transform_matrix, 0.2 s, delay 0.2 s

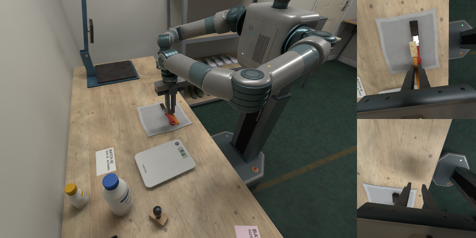R 500 -217 57, 0 31 -95, -100 1 0, 36. L 599 40 93, 0 0 -100, -100 0 0, 13. Base. Camera 832 652 644, -30 -67 -68, -92 40 2
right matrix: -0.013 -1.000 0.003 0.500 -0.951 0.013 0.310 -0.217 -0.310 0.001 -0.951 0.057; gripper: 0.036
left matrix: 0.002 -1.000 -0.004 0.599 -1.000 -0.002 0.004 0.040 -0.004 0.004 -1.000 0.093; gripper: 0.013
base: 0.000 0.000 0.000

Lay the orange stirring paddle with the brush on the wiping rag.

right matrix: -0.012 -1.000 0.003 0.500 -0.951 0.013 0.310 -0.217 -0.310 0.001 -0.951 0.057
left matrix: -0.013 -1.000 -0.003 0.588 -1.000 0.013 0.000 -0.035 0.000 0.003 -1.000 0.077; gripper: 0.000
